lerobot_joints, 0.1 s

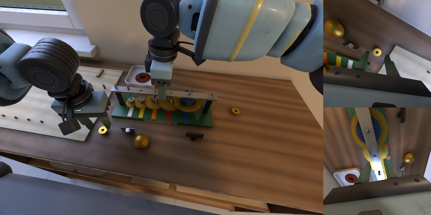R joints 135 3 -91 80 101 -91 -15, 505 55 904, 0 0 -100, -100 -4 0, 36. L joints 133 59 -96 134 95 -87 86, 387 233 849, 0 -1 -100, -19 98 -1, 44. Torso joints 303. Base. Head 9 52. Camera 220 12 1196, 60 10 -79, 16 -99 0
{"right_j1.pos": 134.6, "right_j2.pos": 3.0, "right_j3.pos": -91.1, "right_j4.pos": 80.4, "right_j5.pos": 100.7, "right_j6.pos": -91.1, "right_j7.pos": -15.0, "right_grip.pos": 33, "left_j1.pos": 133.2, "left_j2.pos": 59.0, "left_j3.pos": -96.5, "left_j4.pos": 133.9, "left_j5.pos": 94.7, "left_j6.pos": -87.5, "left_j7.pos": 85.6, "left_grip.pos": 40, "t1.pos": 302.7, "forward.pos": 0.0, "left.pos": 0.0, "turn_left.pos": 0.0, "pan.pos": 9.4, "tilt.pos": 52.4}

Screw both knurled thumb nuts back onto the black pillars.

{"right_j1.pos": 134.8, "right_j2.pos": 3.0, "right_j3.pos": -90.9, "right_j4.pos": 80.3, "right_j5.pos": 100.8, "right_j6.pos": -91.2, "right_j7.pos": -15.0, "right_grip.pos": 33, "left_j1.pos": 133.2, "left_j2.pos": 59.0, "left_j3.pos": -96.4, "left_j4.pos": 133.9, "left_j5.pos": 94.7, "left_j6.pos": -87.5, "left_j7.pos": 85.6, "left_grip.pos": 40, "t1.pos": 302.7, "forward.pos": 0.0, "left.pos": 0.2, "turn_left.pos": 0.0, "pan.pos": 9.2, "tilt.pos": 52.4}
